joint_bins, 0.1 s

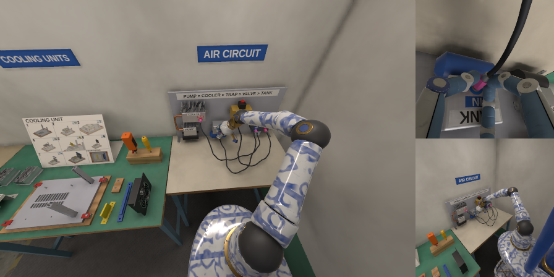R joints 46 56 58 93 -40 31 -70, 663 6 96, 41 34 -85, -4 94 35, 8, tips 0 -15 146, 7 7 142, -3 9 142. Torso joints 560. Base. Camera 19 143 735, 69 -6 -72, -9 -100 0

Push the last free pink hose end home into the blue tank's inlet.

127 119 116 143 123 98 139 9 128 121 131 134 132 132 122 132 132 128 128 128 128
